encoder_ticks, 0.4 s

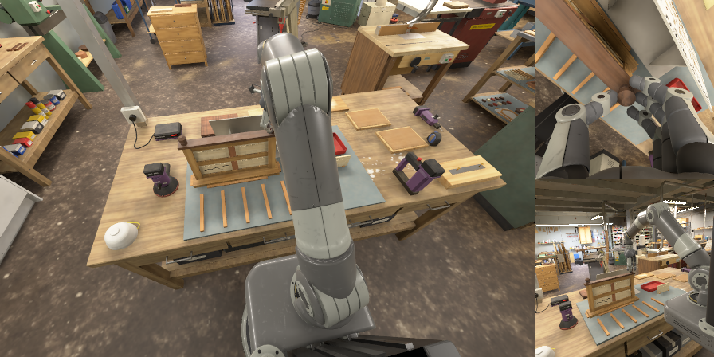R joints -13 34 -20 78 -12 83 11, 685 -7 298, 0 0 -100, 73 -68 0, 27, tips 0 -24 176, 30 16 177, 0 27 179, -30 16 177. Torso joints 865. Base. Head -11 53. Camera 12 142 846, 59 -11 -80, -19 -98 0
1904,2436,1819,2932,1908,2993,2170,27,0,-24,176,30,16,177,0,27,179,-30,16,177,865,0,0,2048,1924,2654

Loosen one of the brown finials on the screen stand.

1987,2425,1945,2929,1835,2987,1658,12,0,-18,173,30,16,177,0,19,177,-30,16,177,866,0,0,2048,1925,2654
